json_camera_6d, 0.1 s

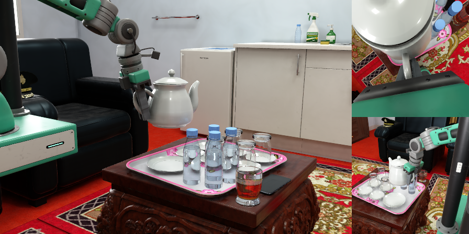R -97 -5 1176, 21 92 32, 51 17 -84, 12. Camera 455, 0 -98 -22
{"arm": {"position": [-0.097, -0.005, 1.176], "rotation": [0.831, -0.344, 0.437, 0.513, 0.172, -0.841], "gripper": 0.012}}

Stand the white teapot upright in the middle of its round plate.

{"arm": {"position": [-0.094, 0.030, 1.211], "rotation": [0.790, -0.394, 0.469, 0.564, 0.168, -0.809], "gripper": 0.000}}
